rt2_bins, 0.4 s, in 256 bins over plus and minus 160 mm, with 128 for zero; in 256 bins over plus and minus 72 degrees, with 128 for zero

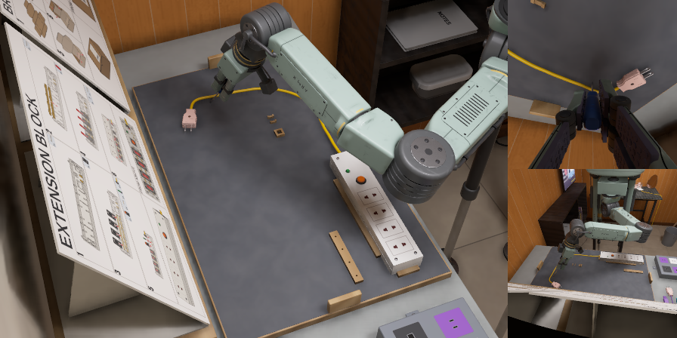R 739 -209 104, 23 -41 -88, 88 48 0, 15. Base. Camera 972 861 1124, -17 -63 -76, -96 28 -2

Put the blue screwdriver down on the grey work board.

0 124 135 122 135 133 128 230 128 128 128
